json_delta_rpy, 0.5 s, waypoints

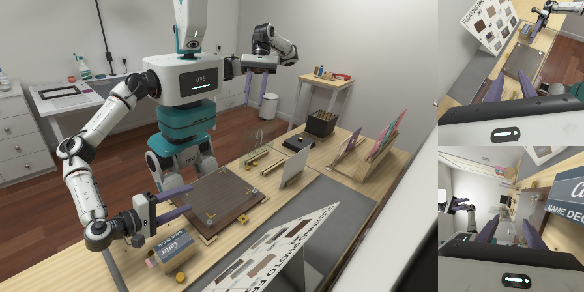R 441 -291 111, 4 99 -15, 5 -15 -99, 67. L 405 37 348, 33 -49 -81, -83 -56 0, 40. Base. Camera 864 -563 626, -61 58 -53, 68 74 3

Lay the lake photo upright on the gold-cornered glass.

{"right": {"position": {"x": 41.5, "y": 106.3, "z": 49.6}, "rotation": {"roll": 0.7, "pitch": -29.0, "yaw": 2.5}, "grip": 0.31}, "left": {"position": {"x": 0.2, "y": 0.2, "z": 0.0}}, "base": {"forward": -0.1, "left": 0.0, "turn_left": 0.0}}
